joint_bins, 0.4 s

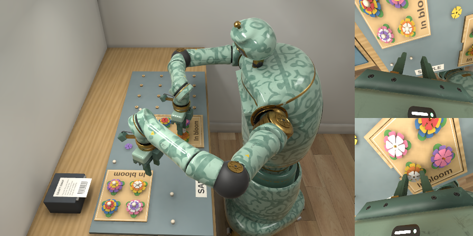R joints 105 1 -81 99 -135 123 73, 440 65 67, 0 0 -100, -32 -95 0, 31. L joints 137 58 -108 102 145 -115 51, 532 319 140, -3 -1 -100, -48 -88 3, 39. Torso joints 149. Base. Camera 407 907 924, 4 -73 -68, -100 -4 -2

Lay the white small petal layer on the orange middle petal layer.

128 126 126 127 128 128 129 63 128 128 128 128 128 128 128 89 128 128 128 128
